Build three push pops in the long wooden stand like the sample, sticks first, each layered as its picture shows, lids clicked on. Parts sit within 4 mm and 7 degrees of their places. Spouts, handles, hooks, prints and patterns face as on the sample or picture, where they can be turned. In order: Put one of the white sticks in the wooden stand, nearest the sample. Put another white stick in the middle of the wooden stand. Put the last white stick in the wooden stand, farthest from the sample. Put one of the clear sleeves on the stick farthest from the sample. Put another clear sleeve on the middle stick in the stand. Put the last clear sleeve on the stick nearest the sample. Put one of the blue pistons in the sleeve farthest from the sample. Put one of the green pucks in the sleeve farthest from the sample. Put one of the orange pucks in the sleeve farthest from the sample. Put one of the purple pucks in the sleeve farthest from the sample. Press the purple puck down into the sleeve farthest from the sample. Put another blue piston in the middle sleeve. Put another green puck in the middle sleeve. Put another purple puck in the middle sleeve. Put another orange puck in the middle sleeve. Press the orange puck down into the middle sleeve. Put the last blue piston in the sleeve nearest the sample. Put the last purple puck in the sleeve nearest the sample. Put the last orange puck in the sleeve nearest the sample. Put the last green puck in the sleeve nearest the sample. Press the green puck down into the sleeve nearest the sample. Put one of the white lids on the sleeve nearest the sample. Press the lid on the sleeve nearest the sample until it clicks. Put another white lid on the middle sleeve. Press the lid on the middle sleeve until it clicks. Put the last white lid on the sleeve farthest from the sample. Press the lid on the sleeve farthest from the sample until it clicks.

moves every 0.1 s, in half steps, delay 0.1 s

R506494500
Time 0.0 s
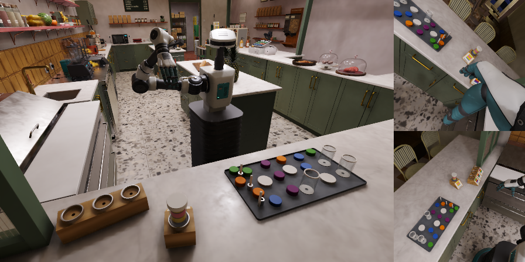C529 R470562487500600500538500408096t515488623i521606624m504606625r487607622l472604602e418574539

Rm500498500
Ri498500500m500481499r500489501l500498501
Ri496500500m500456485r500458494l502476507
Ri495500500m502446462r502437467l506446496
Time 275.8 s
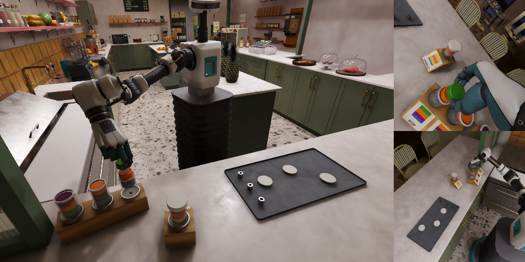C529 R442593374500600500568500427035t515521624i524571626m506571625r490543556l478542551e423565468

R504510505t502529492i498485496m500487496
R504522505t504541484i498479493m499480492
R502524506i498479493
R501518504t505542483i497478493m499479492
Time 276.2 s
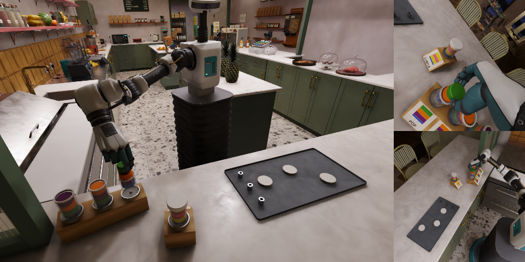C529 R442596374500600500568500427034t514522624i524570625m506571625r490543556l478542551e423566468

R501518504
R501522504
R501530504
R501530502
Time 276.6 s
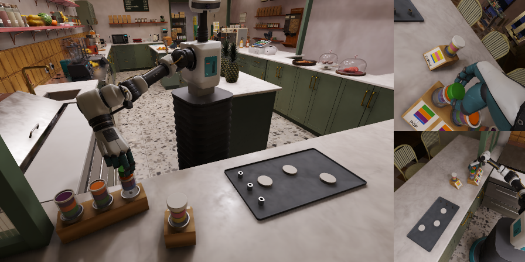C529 R442600374500600499568500427033t513522624i524570625m505571625r490543556l478542551e422567469

R501520502
hold
R501504504
hold
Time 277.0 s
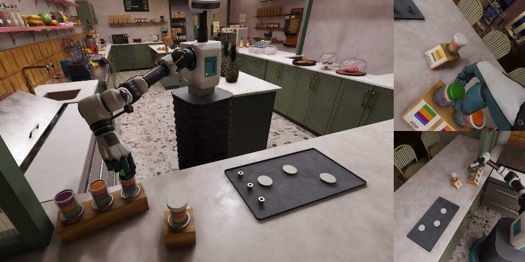C529 R442604374500600499568499427033t513522624i524570625m505571625r490543556l478542551e422568470

hold
Rt504532489i498483495m501484494
Rt501512498i499494499m500494499
Rt500499500i500501500m500501500
Rt500497500i500503500m499503500
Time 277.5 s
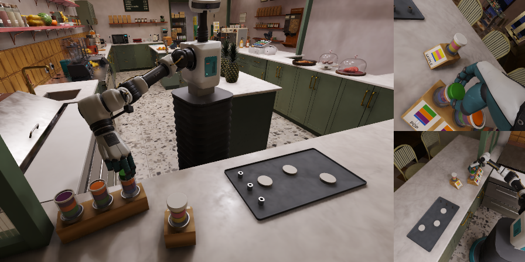C529 R442604374500600499568499427034t513521624i524570625m506571625r490543556l478542551e422568470

Rt500496500i500506500m499505500
R503502503t501489499i500512499m500513500r500500503l501498502
Rt501492500i500509500m501515501r500499504l501497503
Rt501496500i500504500m502514501r500498507l500499504
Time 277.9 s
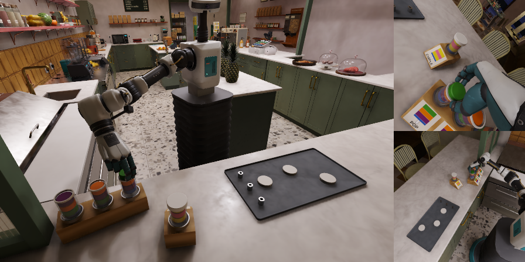C529 R442604374500600499568499427047t513515624i524577625m504576624r490543557l478541551e422568470

R503498503t501501500l500499503
R503484503m501497500r499501503
R503470503m500493500r500500502l500500502
R504468502r500500502l500500502
